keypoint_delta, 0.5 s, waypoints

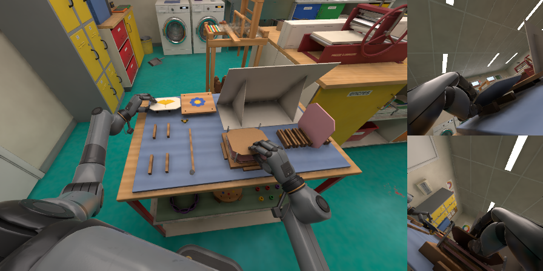R 175 436 318, -46 41 79, -20 -91 35, 4, tips 17 36 123, 24 58 125, 6 56 124, -13 53 121. L -256 477 646, 62 46 63, -21 88 -43, 4, tips 17 -37 124, 24 -58 125, 6 -57 125, -13 -57 121. Base. Head 17 48. Camera 518, 0 74 67, 100 0 0

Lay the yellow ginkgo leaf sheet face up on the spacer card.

R509495457506512497498490504t500495500i501506500m500507500r499510500 L509442480506473514505478504t502479492i499513495m500507497r500507499 B500500500
